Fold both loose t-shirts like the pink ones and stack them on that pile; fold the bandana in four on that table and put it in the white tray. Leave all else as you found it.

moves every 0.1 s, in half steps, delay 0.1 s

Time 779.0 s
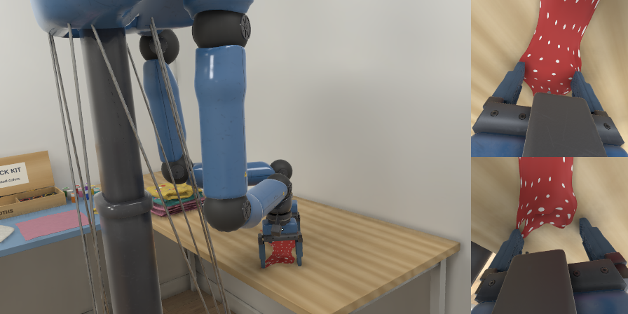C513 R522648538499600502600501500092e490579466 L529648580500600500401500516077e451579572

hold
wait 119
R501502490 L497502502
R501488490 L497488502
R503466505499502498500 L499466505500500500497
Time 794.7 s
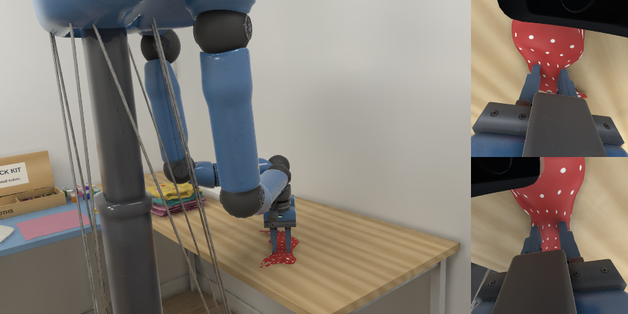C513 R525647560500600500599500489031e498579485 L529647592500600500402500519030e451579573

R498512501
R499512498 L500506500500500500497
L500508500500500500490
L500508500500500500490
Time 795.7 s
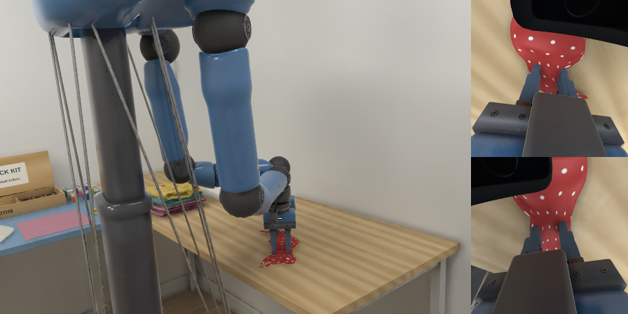C513 R525648560500600500599500489031e498579486 L529648592500600500402500519030e452579573

hold
hold
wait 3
R499512498 L501510502499498498503
R499512498501500502506 L501510502498498497506
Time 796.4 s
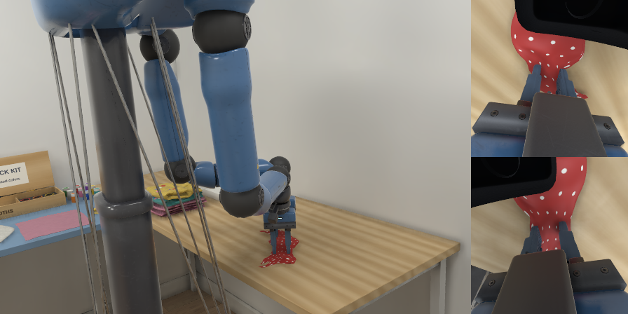C513 R525648560500600500599500489031e498579486 L529648592499600500402499519028e452579573

L501510502499498498500
R500512496499500503509 L501512502499498498509
L498512501500498500500
R501512497498502501508 L497512502500498500504
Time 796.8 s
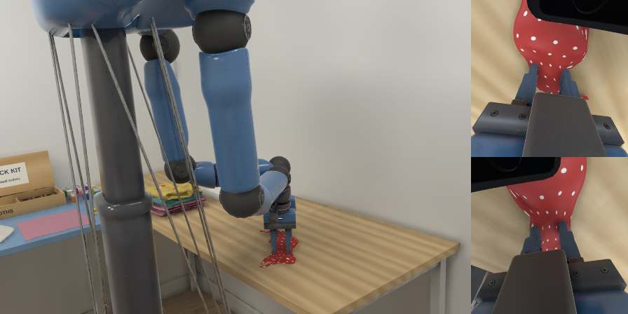C513 R525648560500600501599500489036e498579485 L529648592500600500402501517038e452579573

R501512497 L497512502500498500500
R501512497501500502505 L497512502500498500505
L497512502500498500500
R501512495498500501504 L497514502500498500504
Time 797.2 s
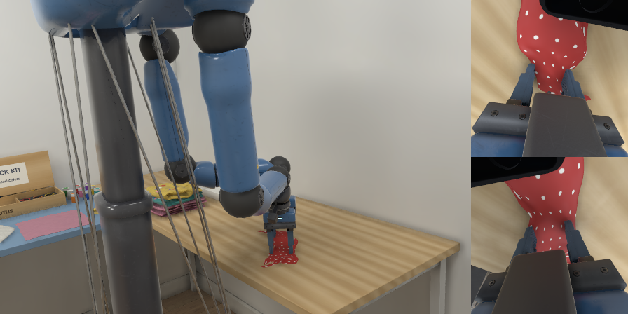C513 R525648560500600501599500489048e498579485 L529648592500600500401500516046e453579573

hold
R500512496499500503504 L497514502500500500505
R500514496
R501514495498500501504 L495512503499498498504
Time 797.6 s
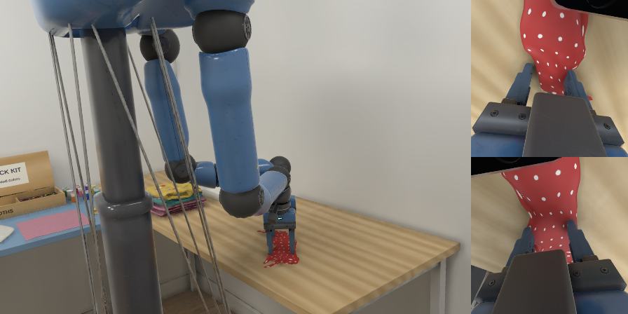C513 R525648560500600501599500489055e498579485 L530648592500600500401500515054e453579573

hold
R501514495499500503505 L497514502500500500505
L498514504
hold
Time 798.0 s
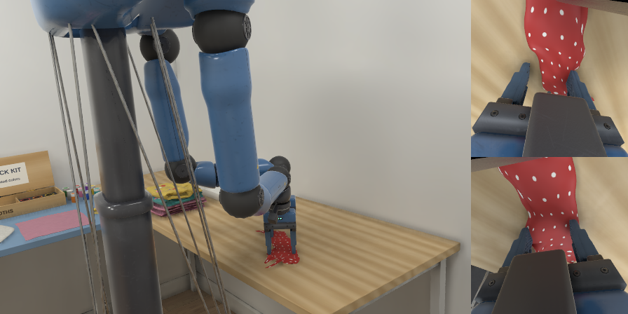C513 R525648560500600501599500489063e498579485 L529648592500600499401500514062e453579573

R500512496 L497514502501498497500
hold
hold
L499502503500500500503
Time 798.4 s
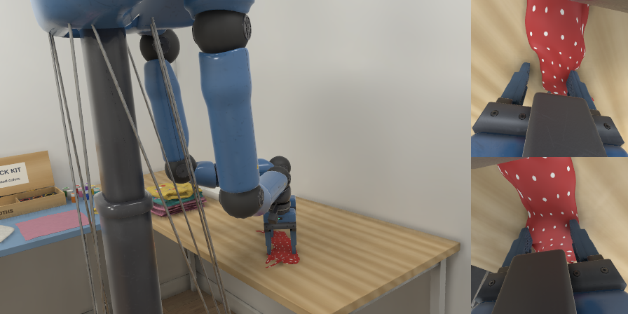C513 R525648560500600501599500489063e498579485 L529648593500600500401500513062e453579573

L498502501
L498496501
L497490499501500497481
L491490496
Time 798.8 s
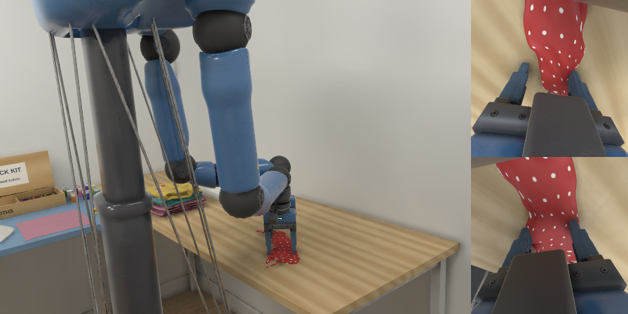C513 R525648560500600500599500489063e498579485 L529647593500600500401500513065e452579573

L483492491500498500467
L482496490
L486498492500498500500
L494506497
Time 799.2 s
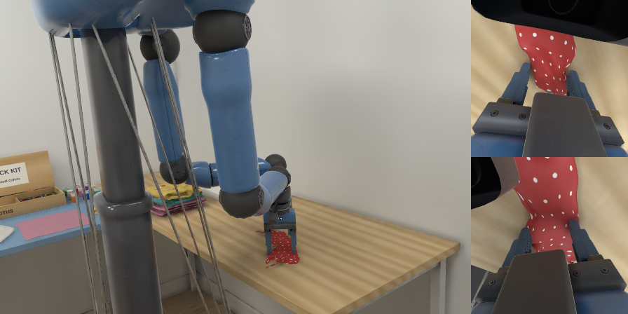C513 R525648560500600500599500489063e498579485 L526646591500600500401500512054e449579572

L497512499
L500514500
L503512501
L503506501
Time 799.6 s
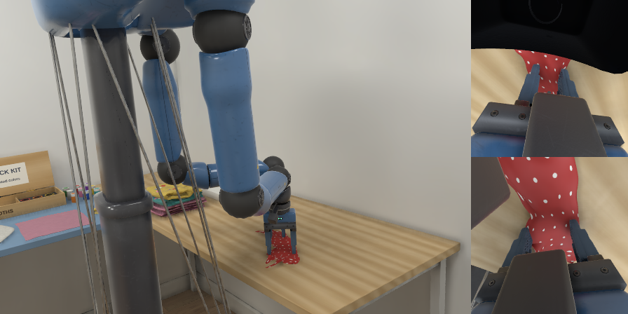C513 R525648560500600500599500489063e498579485 L524648591500600500401500512032e447579572

hold
hold
L500506500
L500508500
L500510500
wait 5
L500512500
L500510500499500503500
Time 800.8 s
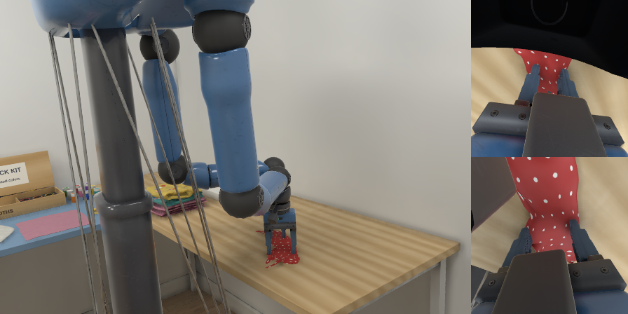C513 R525648560500600501599500489063e498579485 L525648591500600500401500512032e448579572

L498510501500500504500
hold
L500512500
hold
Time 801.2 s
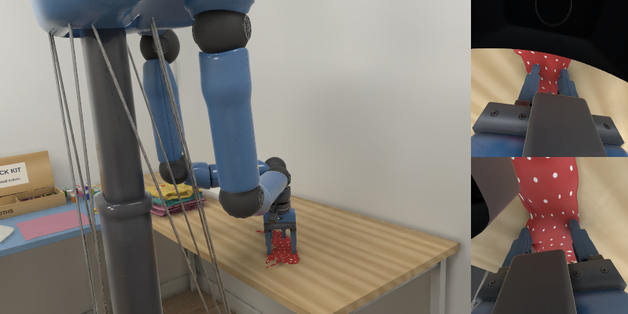C513 R525648560500600501599500489063e498579485 L525648591499600501401499512032e449579572

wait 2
L500512500498500501503
R501514495 L500510500
R501514495499500503503 L503510501501500502507
hold
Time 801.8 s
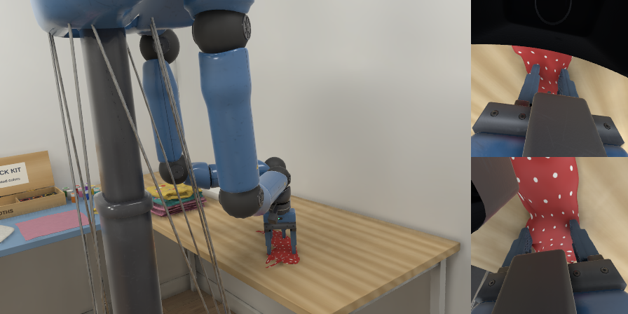C513 R525648560500600501599500489063e498579485 L525648591499600500401499512032e449579572

L505512501500500500512
L505512501
L505512501498500501506
L507510500
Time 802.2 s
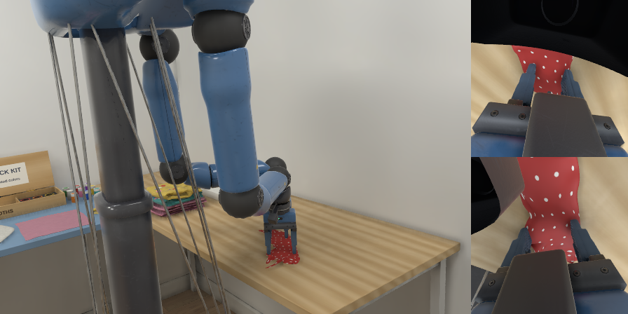C513 R525648559500600501599500489066e498579485 L525648591499600500401499512043e449579572

L505510501501500502505
L505512501
R500512496499500503503 L505512501500500500503
R500514496499500503503
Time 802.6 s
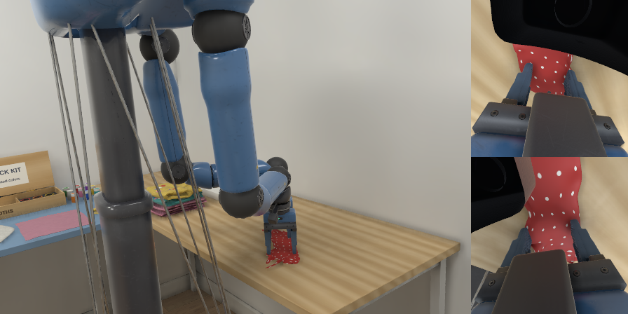C513 R525648559500600501599500489066e498579485 L526648591499600501401499512053e450579573

hold
hold
hold
hold
L503512501498500501503
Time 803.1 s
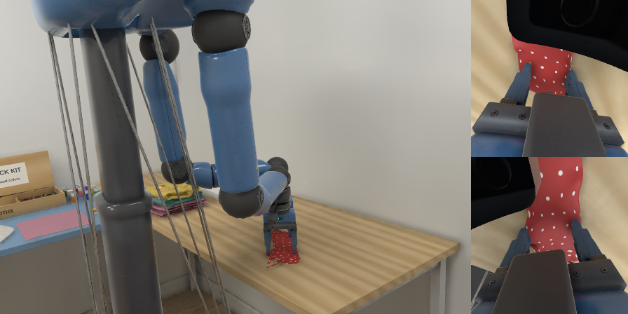C513 R525648559500600501599500489068e498579485 L527648591499600500401499512056e450579573

L503512501498500501503
R502514496499500503503 L504512502501500502506
R502514496499500503503
L503512501500500500507
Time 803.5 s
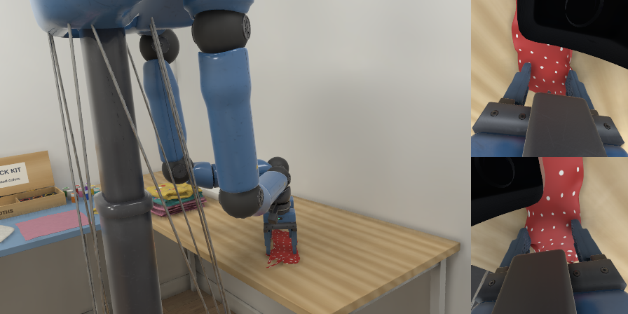C513 R525648559500600501599500489068e498579485 L527648591499600500401499512058e451579573

L503512501
R502514496499500503504 L503512501499500503505
L504512502
R502514496499500503504 L504512502500500500504
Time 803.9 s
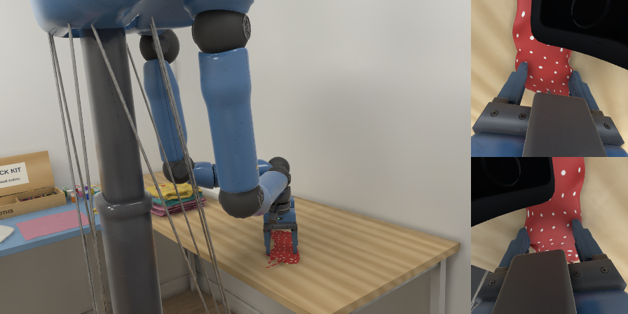C513 R525648559500600501599500489070e498579485 L528648591499600500401499512068e452579573

L504514502
hold
L503512501
R502516496
hold
L502512503498500501503
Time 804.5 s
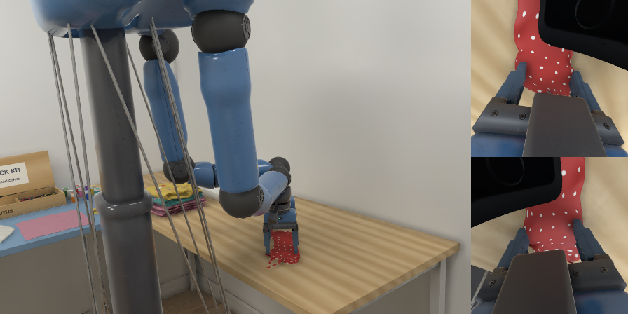C513 R525648559500600501599500489074e498579485 L528648591500600501401500512071e452579573

hold
hold
hold
L501512502
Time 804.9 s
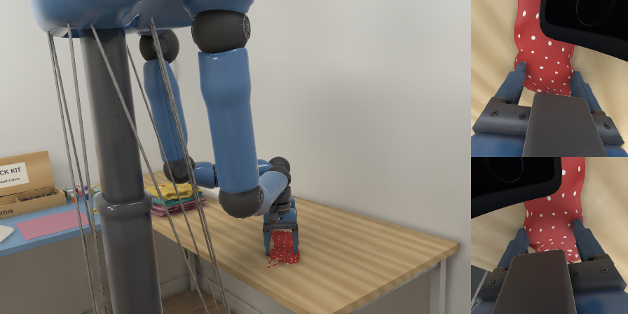C513 R525648559500600501599500489074e498579485 L529648591500600500401500512073e452579573

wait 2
R502516496499500503503
L501514502
R501514495499500503504 L500514504501500502504
hold
R501516495498500501504 L500514504498500501506
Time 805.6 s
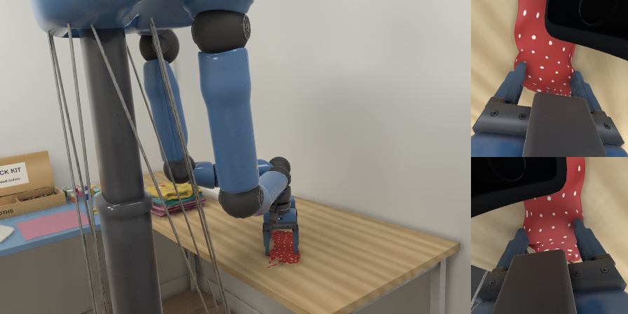C513 R525648559500600501599500489077e498579485 L529648591499600500401499512074e452579573

hold
R501516495499500503503 L501514506501500502506
hold
R500516493498500501503 L499514505501500502503
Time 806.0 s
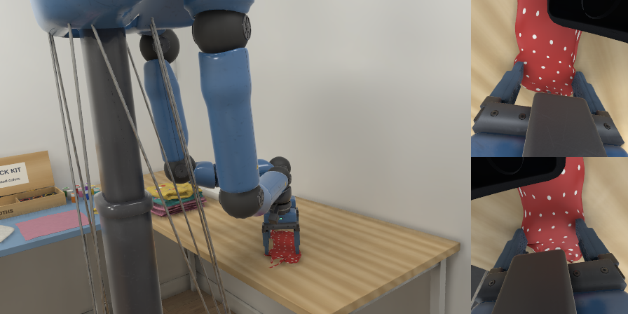C513 R525648559500600501599500489081e498579485 L529648591500600500401500512081e452579573

hold
L499516505
hold
L499514505
hold
L499514505498498501503
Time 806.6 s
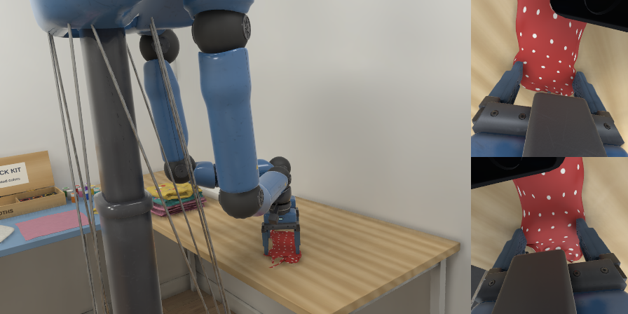C513 R525648559500600501599500489083e498579485 L529648591500600500401500512083e453579573

hold
L498514504501500502500
hold
hold
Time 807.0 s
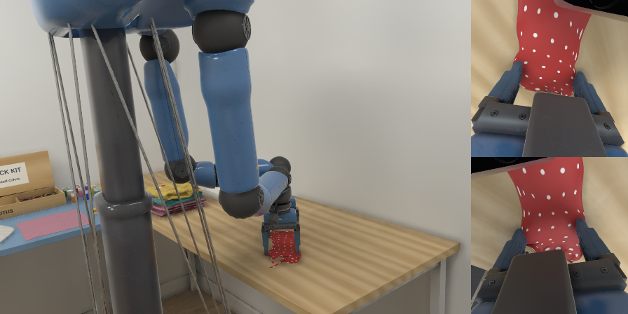C513 R525648559500600501599500489083e498579485 L529648592500600500401500511084e453579573

hold
R500504493 L498504504
R500492493 L498492504
R501474495 L500474500500500500497
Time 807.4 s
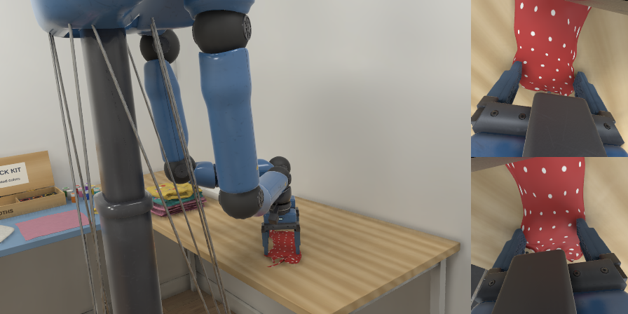C513 R525648558500600500599500489084e498579484 L529648592499600500401499512086e452579573

R499460491500500500497 L500460493500500500490
R498462480 L499462482500500500494
R497470472500500500487 L497470472500500500477
R498482462 L498482462
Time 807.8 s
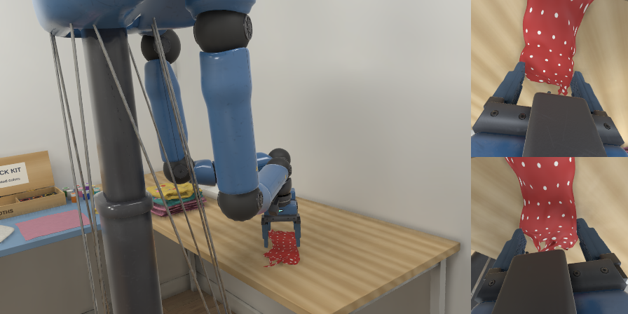C513 R525640555500600500599500489077e497579481 L529640589499600500401499511076e451579573

R500494456 L499494459498500501482
R499500459 L500500461
R497500464 L500500465
R498500473 L498500473
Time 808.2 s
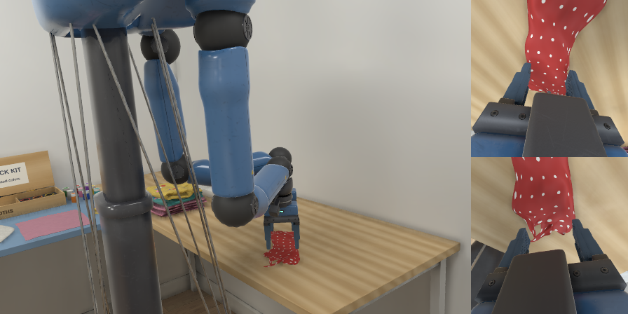C513 R525638546500600500599500489071e494579474 L529638581499600500401499512058e450579572

R500502481 L499500482
R499502491
hold
L500502500
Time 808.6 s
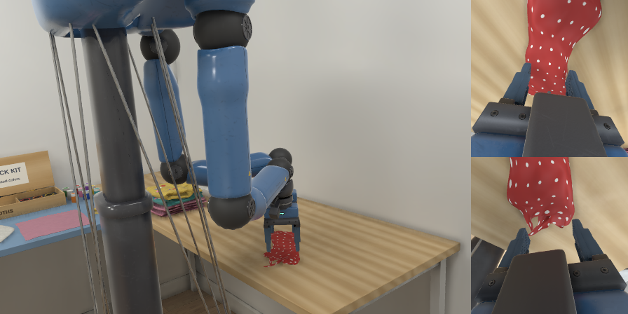C513 R525639543500600500599500489071e492579470 L528638577499600500401499512058e449579572

hold
R500500500498500501497
R498504497 L501504497
R496510493500496500500 L500510496502498499496
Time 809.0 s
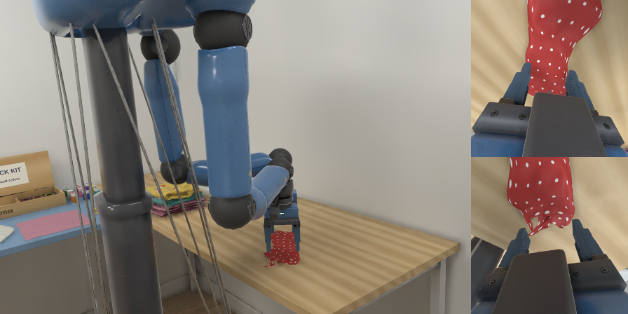C513 R525639543499600499599500489071e492579470 L528639577499600500401499512058e449579572

R495514491500492500495 L500514493
R495518491500490500491 L499518491499500498493
R496520493500490500500 L500520493499500498500
R498520497499490498500 L500522496
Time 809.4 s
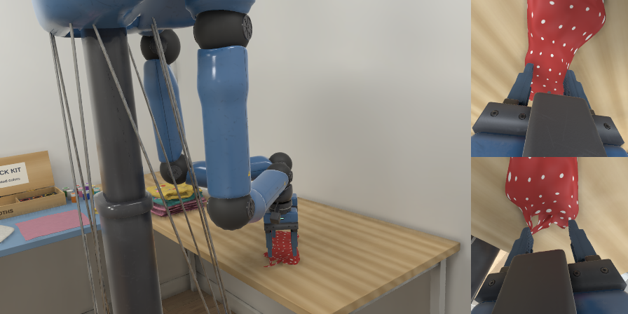C513 R524642541499600499600501495059e492579469 L529642576500600500401500511051e449579572

R499520498 L499520498
R500516500 L500516500
R500512500 L500512500
R500508500 L500508500
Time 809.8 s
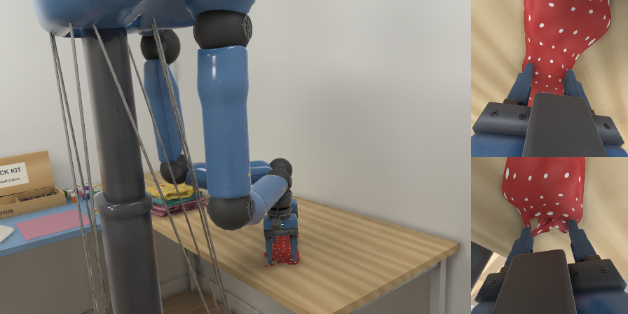C513 R523646541500600499600500499059e492579468 L529646575500600500401500511051e449579572

hold
hold
hold
R498506501 L500504500
R498514501 L500514500
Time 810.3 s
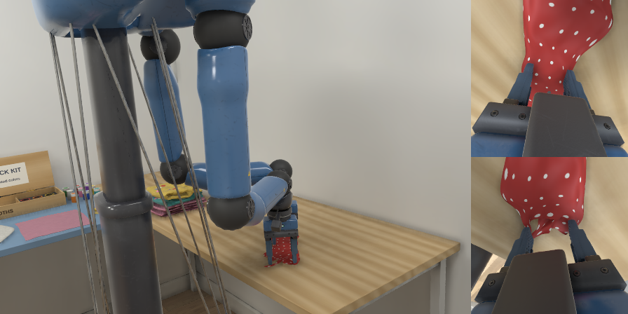C513 R523647541500600499600500498059e492579469 L528647575500600500401500511051e449579572

R500518500 L503518501
R499518498 L500518500
R499516498500500500500 L500516500500500500500
hold
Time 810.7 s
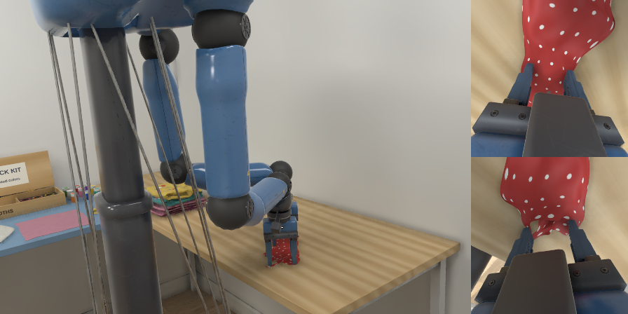C513 R523648541500600500600500499058e492579469 L529648575500600500401500511051e450579572

R501514497 L500514500
R501512497
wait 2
R501512497498500501503
hold
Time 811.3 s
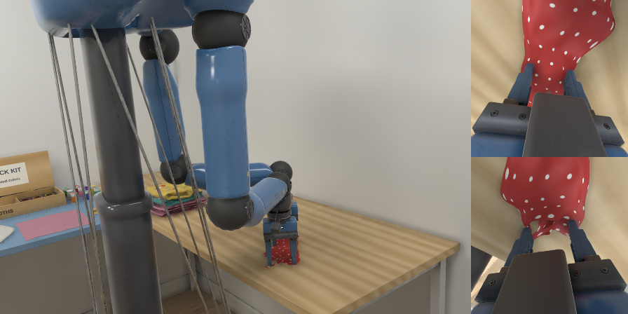C513 R523648541500600500600500499059e492579469 L529648575500600500401500511051e450579572

R501514497498500501505 L498512501500500500505
L498514501
R500514496
hold
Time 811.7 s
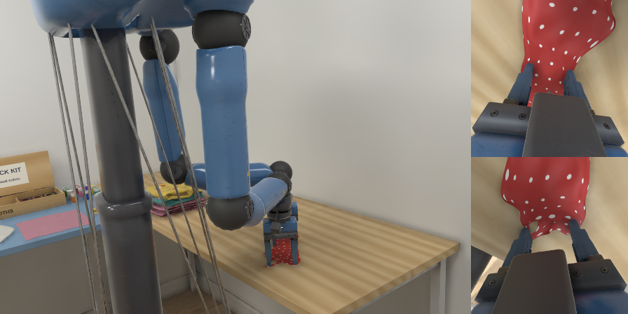C513 R523648541500600500600500498063e492579469 L529648575500600501401500511051e450579572

hold
hold
R500512496498500501503 L497514502498500501504
hold
